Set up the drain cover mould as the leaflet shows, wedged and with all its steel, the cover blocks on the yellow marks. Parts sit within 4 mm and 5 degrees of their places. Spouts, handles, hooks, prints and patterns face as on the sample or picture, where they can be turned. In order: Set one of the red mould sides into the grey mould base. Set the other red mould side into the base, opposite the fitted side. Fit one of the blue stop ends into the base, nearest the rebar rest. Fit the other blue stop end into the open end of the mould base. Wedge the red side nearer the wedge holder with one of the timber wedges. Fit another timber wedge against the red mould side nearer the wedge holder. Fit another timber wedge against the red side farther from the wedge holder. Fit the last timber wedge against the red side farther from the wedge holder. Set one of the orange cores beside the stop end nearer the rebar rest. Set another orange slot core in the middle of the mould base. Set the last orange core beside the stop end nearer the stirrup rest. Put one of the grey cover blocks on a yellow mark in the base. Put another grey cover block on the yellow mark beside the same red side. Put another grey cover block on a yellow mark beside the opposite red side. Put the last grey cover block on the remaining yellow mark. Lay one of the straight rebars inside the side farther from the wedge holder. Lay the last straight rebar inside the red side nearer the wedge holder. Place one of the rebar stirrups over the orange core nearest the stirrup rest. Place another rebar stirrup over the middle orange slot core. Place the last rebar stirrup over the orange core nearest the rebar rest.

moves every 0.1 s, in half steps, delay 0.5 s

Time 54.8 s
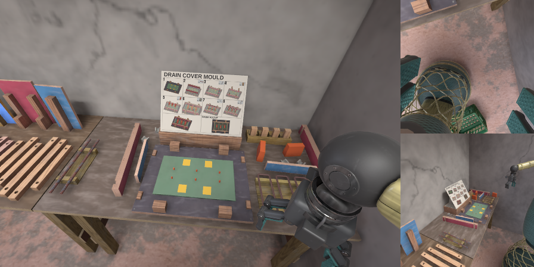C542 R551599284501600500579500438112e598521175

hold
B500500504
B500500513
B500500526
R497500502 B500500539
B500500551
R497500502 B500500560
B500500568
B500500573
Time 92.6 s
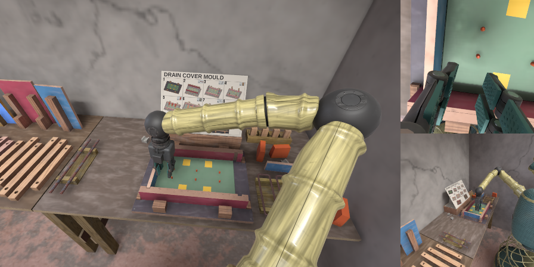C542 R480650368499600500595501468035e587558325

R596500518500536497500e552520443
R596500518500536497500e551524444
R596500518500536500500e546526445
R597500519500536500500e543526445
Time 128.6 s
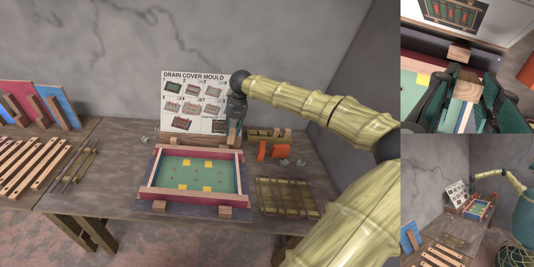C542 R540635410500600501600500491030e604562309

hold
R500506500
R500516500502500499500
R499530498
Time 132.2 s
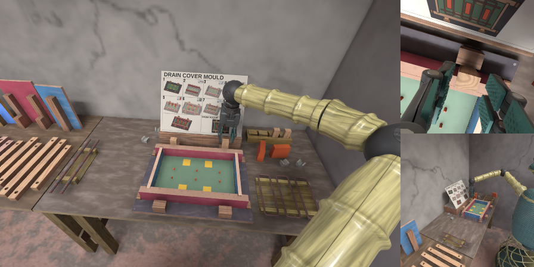C542 R537644410500600500600500491043e603564311

hold
R499500498
R499502498
R499510498
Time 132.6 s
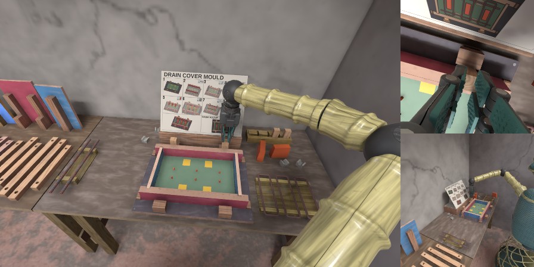C542 R537644410500600500600500491013e604564311

R497518500e504512505
R497518500
R500516500
R499518498
R499524498
R499532498
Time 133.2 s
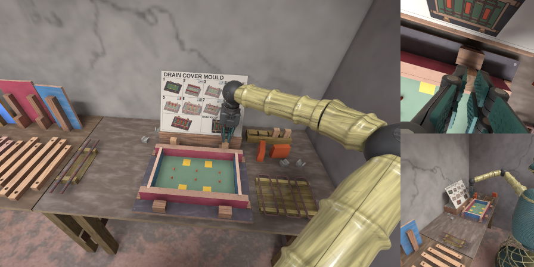C542 R537646409500600500600500491013e604565312

R502538499
R502544499
R502548499
hold
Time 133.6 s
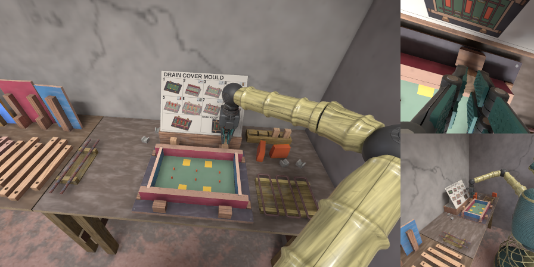C542 R537647410500600501600500491013e604566312

hold
hold
R502542499
R502546499
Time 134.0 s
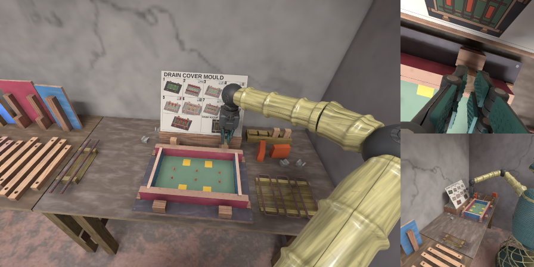C542 R537649409500600501600500491013e604566313

R502550499
R502550499
Re506522505
hold
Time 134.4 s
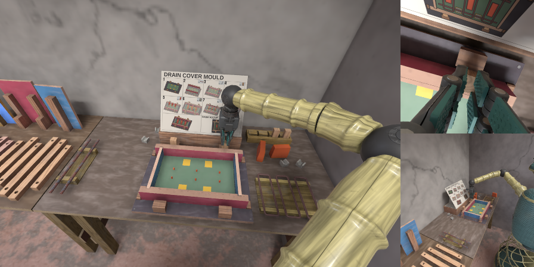C542 R537649409500600500600500492013e604566313

hold
R502528499
R502510499
R502492499
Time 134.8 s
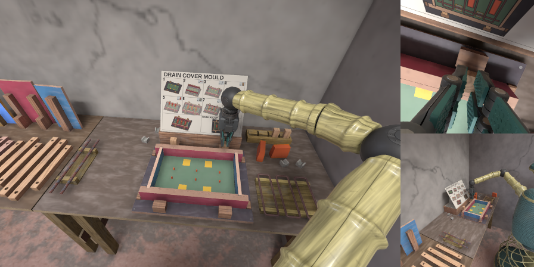C542 R537651409500600501600500492013e604567313

R502480499
R500478500
hold
hold
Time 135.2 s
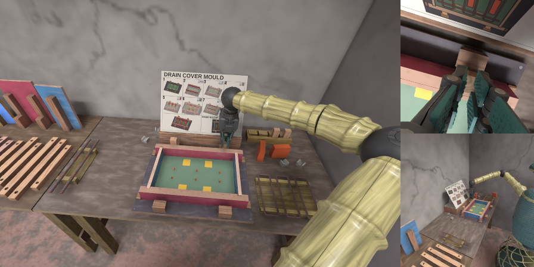C542 R537651409500600500600500491013e604567313

hold
R503488500500500500530
R508472504e504500495
R528458511
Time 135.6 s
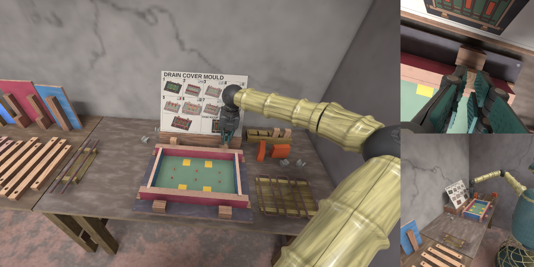C542 R537647409500600500600500491013e604565312

R554454522
R577460532
R590474540e511512492
R598486544e512518496
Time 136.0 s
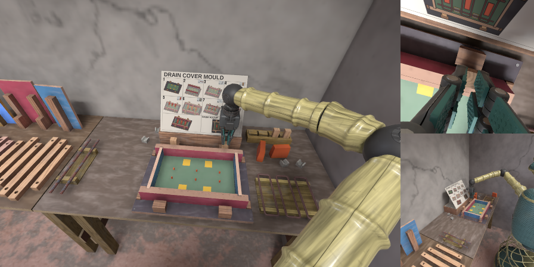C542 R538645409500600500600500491039e604565311

R604494544e509518498
R601496544e504514502
R598498544e500516507
R598500544503500498500e498514511
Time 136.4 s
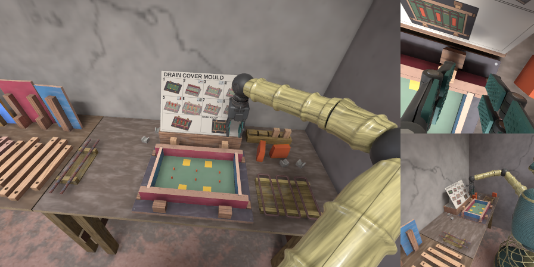C542 R553637416499600500600501491043e606565308

R601502544e495516516
R600506542e491518522
R598512544e487520530
R589520541e486524531
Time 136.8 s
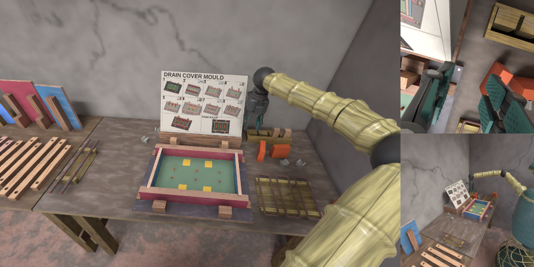C542 R573636424499600500600501491043e607569309

R579528535
R558538527
R533540517
R516532508
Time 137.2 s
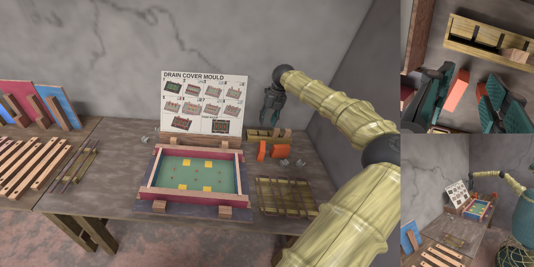C542 R595636433499600500600501491043e606573314

R505522504
R500510500
hold
hold
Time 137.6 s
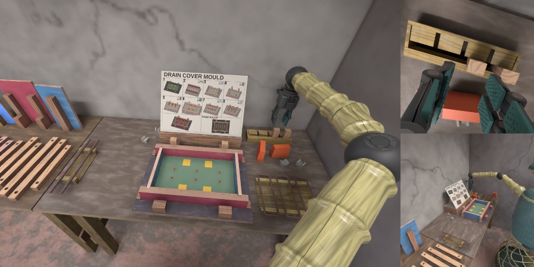C542 R611644440499600500600501491043e603578320

hold
hold
R498508501
R498516501
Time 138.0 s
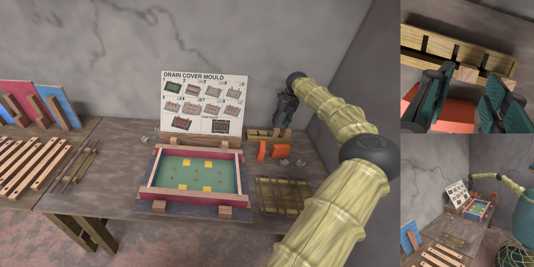C542 R612647441500600501600500491043e603580320

R498522501
R498526501
R498534501e504520502
R498542501
R500536500
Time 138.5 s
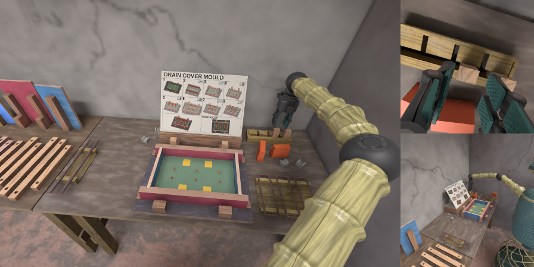C542 R611649441500600501600500491043e603580321

R498518501
R497504500
hold
R499498498502500499476
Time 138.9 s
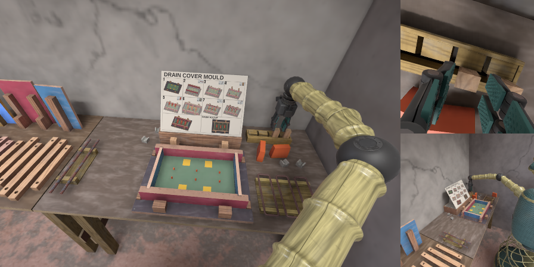C542 R611657441500600501600500491043e603584322

hold
hold
hold
hold
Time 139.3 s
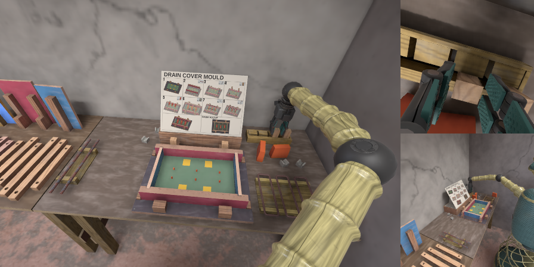C542 R611660441500600501600500491043e603585322

hold
hold
hold
hold
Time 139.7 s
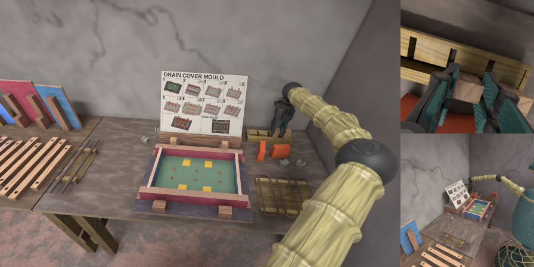C542 R611659441500600502600500491030e604584321

hold
R497484500
R497468500
R496440498
R494422495499498498500e497472492
R478414484499494498500e504468482
R461422472498490501500
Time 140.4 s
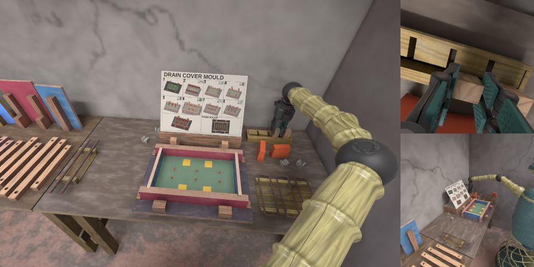C542 R611659441500600501600500491030e604584321

R440436457498478501500
R422454446498466501500
R413472441500452500500e531484451
R410484438498442501500e529494455
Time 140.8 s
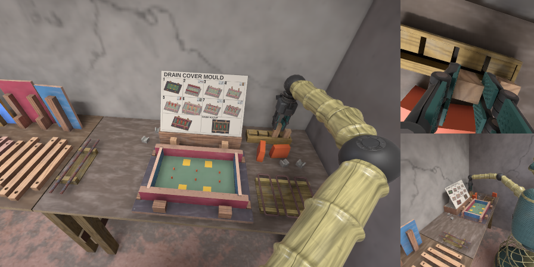C542 R610646440501600501600499492030e604578319

R410494438498438501500e525500461
R407500437498434501500e522502466
R407500437498434501500e518502474
R407500437498434501500e514502479
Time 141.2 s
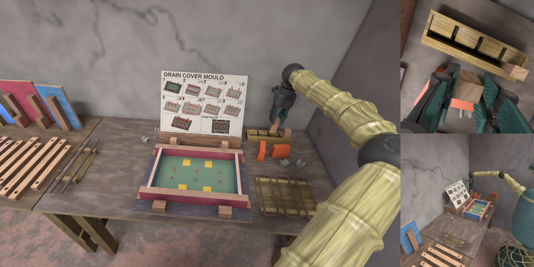C542 R597634431501600502599499511030e609572309

R407502437498434501500e511502482
R406502436498434501500e508502487
R407500437497434500500e506502491
R407500437497432500500
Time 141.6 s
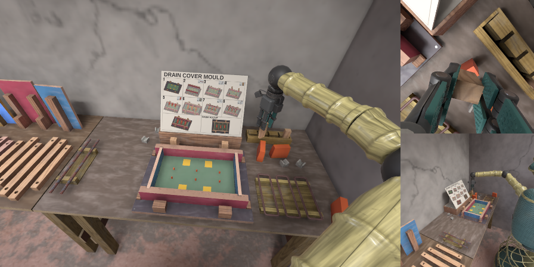C542 R575633416501600502580498560030e614572301

R409502436498434501500
R407502437498434501500
R407500437498434501500e496498508
R407500437498434501500e494500512
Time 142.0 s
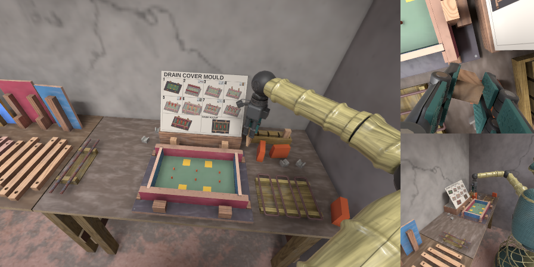C542 R558633404501600502549498587030e616572298

R409502436498434501500e489496516
R409502436498434501500e484490519
R407502437498434501500e479490526
R406502438498432501500
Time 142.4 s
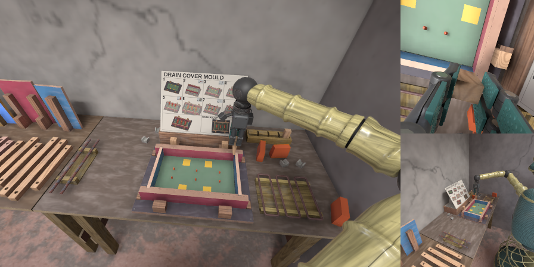C542 R537633389501600502496498600030e615570298

R407502437498434501500
R407500437498434501500
R409500439497434500500e464486542
R407502437497434500500e462488546
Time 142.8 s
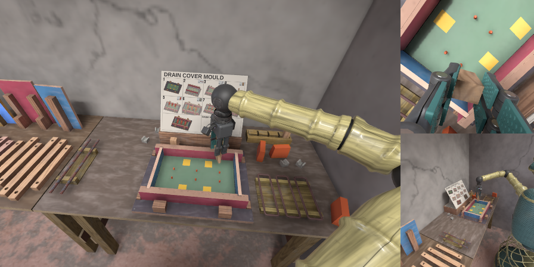C542 R520634378501600502455499589030e612568302

R407504437498440501500e453484548
R410504438498450501500e451480547
R417504443498462501500e447480545
R423508448498472501500e445480544
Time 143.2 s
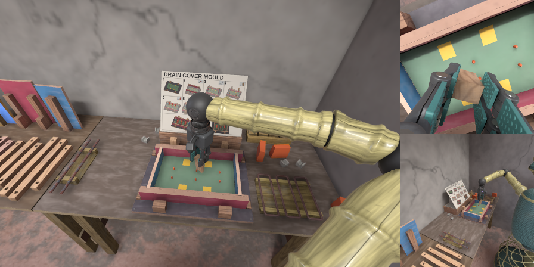C542 R499634363501600502415500552030e605564309

R436510458498484501500e453484538
R450512467498492501500
R469512479
R483512488498498501500
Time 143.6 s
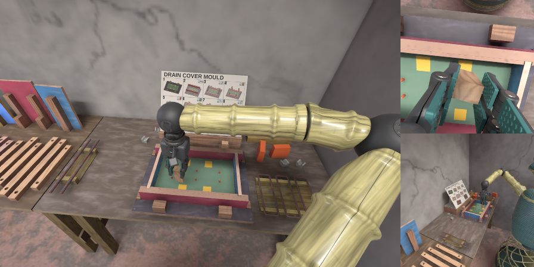C542 R482635351501600502402501520030e595560319

R492508496
hold
hold
hold
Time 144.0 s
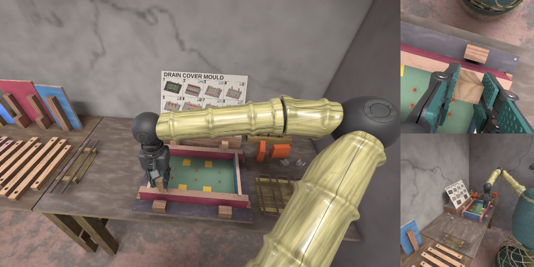C542 R469637343501600501400501509030e586557326

hold
hold
R500500500
hold
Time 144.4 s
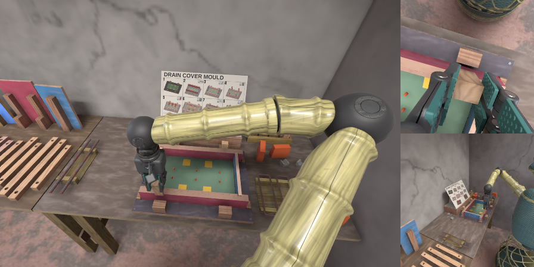C542 R468638342501600501400500509030e585557327

R500502500
hold
R500500500
hold
R500502500
R500510500
R500522500
R500534503
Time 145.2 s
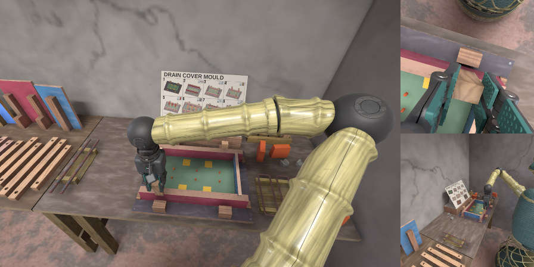C542 R469638342501600501400500509030e585557327

R500538503e501524514
R500538503e501524514
R501536502
R498534501
R498524501
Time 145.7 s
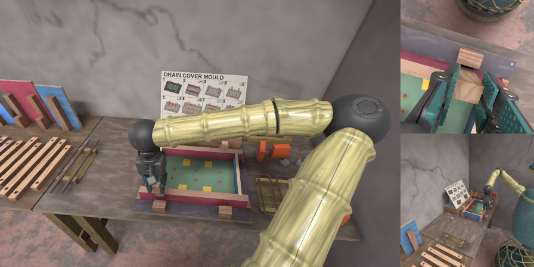C542 R469643343501600501400501509030e585559328

R500512503
hold
hold
R501506502
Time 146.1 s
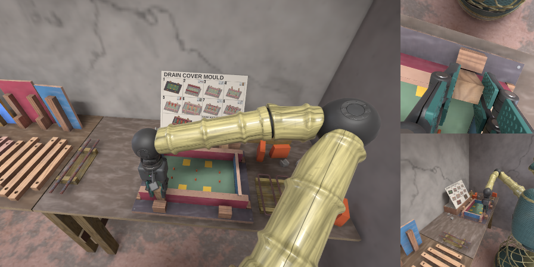C542 R469651343501600500400501509030e584563331

R500500500500500500513
hold
hold
R499498498
hold
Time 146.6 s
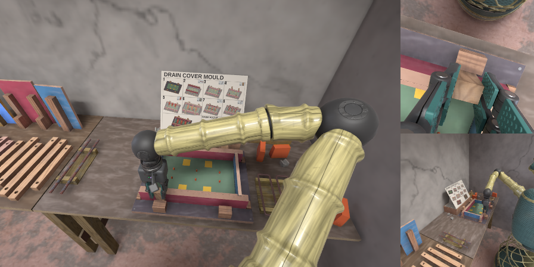C542 R469651343501600501400501509030e584562331

hold
hold
R499492496
R498484491
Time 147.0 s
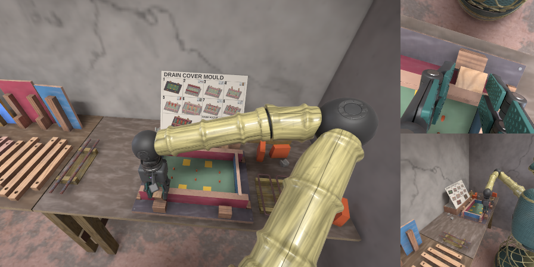C542 R469651343501600501400501509043e584562331

R498476487
R498474484498500501500e508494491
R499478486
R500486490
R499494496500500500500
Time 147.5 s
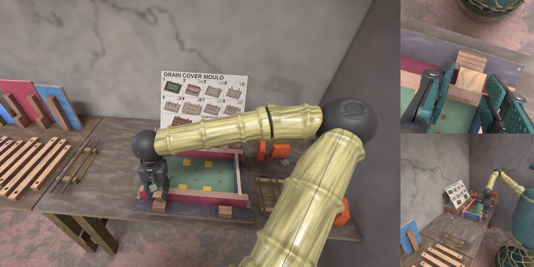C542 R469649342501600501400501509043e584561330

hold
R498500501500500500470
hold
hold
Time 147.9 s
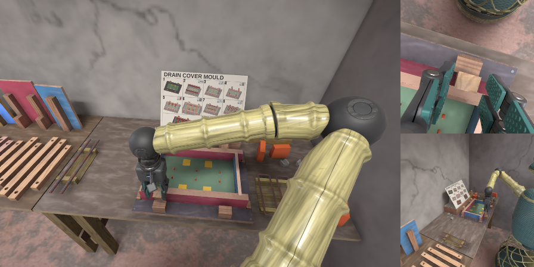C542 R469645339500600500400500509043e585560328

hold
hold
hold
R499502498
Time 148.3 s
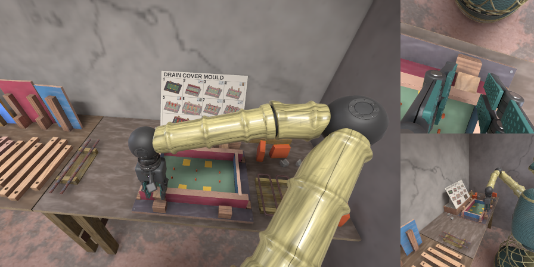C542 R468644339500600500400500509017e585559328

R500504497
R502510499
R500516500
R498520501
R498520504
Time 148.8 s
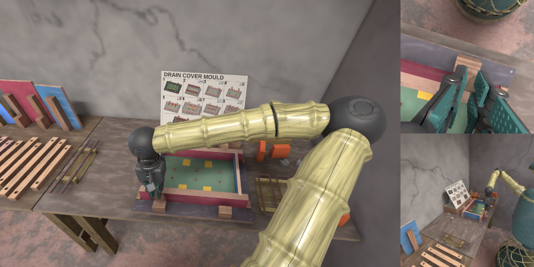C542 R468645339500600500400500509013e585559328

R498528511
R500534517
R500540520
R500540517e501528514
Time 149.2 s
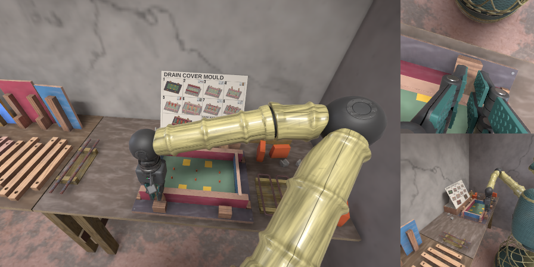C542 R469646339500600501400500509013e585560329

R501532512e504526512
hold
hold
hold
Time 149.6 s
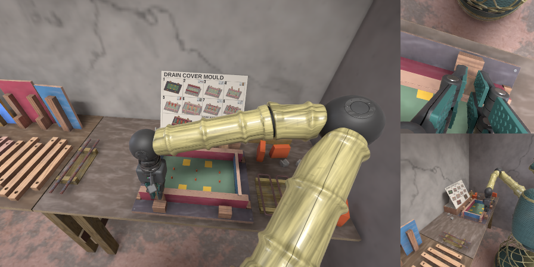C542 R469649342501600501400501509013e584561330

R500526503
R499530506
R499534506
R501536504
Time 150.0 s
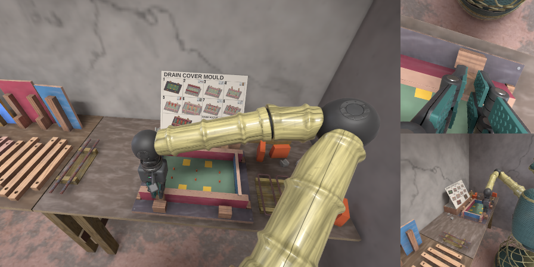C542 R469650343500600501400500508013e584562331

hold
hold
R501522504
R501508504
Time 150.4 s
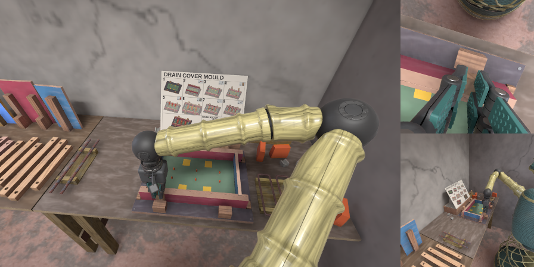C542 R469651343500600501400500508013e584563331

R501492504e505502496
R500478503e508500494
R498480501e505494494
hold
hold
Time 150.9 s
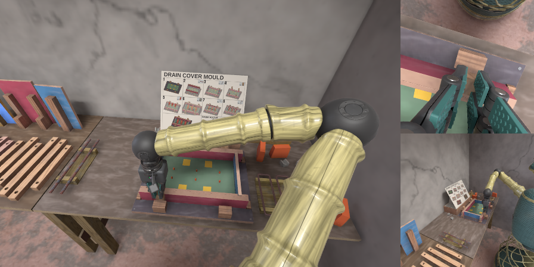C542 R469651343500600500400500508013e584562331

hold
R507490502500500500530
R516478508500502500500
R540472523500506500500
